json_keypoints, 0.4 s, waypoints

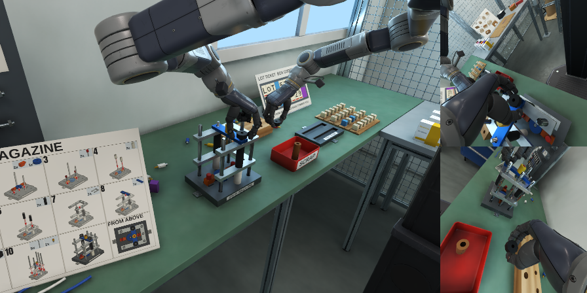R 463 -272 125, 0 0 -100, 28 96 0, 22, tips 15 29 124, 25 67 125, 5 64 124, -10 43 56, -22 42 50. L 383 0 198, 0 1 -100, 50 87 1, 37, tips 15 -21 124, 24 -73 126, 6 -73 125, -10 -40 65, -21 -39 59. Base. Camera -126 557 608, 62 -58 -52, -66 -75 5
{"right": {"points": [463.0, -271.9, 245.5, 457.2, -292.2, 125.5, 468.9, -252.0, 125.5], "thumb": [14.6, 28.7, 123.9], "index": [24.9, 66.6, 125.3], "middle": [5.3, 64.4, 124.4], "ring": [-9.9, 43.1, 55.6], "little": [-21.8, 41.6, 50.4]}, "left": {"points": [382.9, -1.9, 318.4, 396.7, 24.1, 198.7, 368.4, -25.0, 198.2], "thumb": [15.0, -21.0, 124.4], "index": [23.8, -72.5, 125.7], "middle": [6.5, -72.7, 125.0], "ring": [-9.6, -39.9, 65.5], "little": [-21.5, -39.3, 59.2]}, "base": [0.0, 0.0, 0.000]}

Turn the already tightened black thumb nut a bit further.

{"right": {"points": [440.0, -262.1, 301.1, 438.6, -275.0, 181.1, 440.0, -248.4, 181.2], "thumb": [17.6, 54.2, 114.4], "index": [22.1, 50.7, 120.4], "middle": [5.3, 54.8, 120.4], "ring": [-10.2, 42.5, 55.8], "little": [-21.1, 40.9, 51.0]}, "left": {"points": [382.3, -1.2, 318.2, 377.5, 27.6, 198.5, 386.8, -27.8, 198.0], "thumb": [15.1, -21.0, 124.5], "index": [23.7, -72.5, 125.7], "middle": [6.5, -72.6, 125.8], "ring": [-9.6, -39.9, 65.6], "little": [-21.3, -39.3, 59.2]}, "base": [0.0, -0.1, 0.000]}
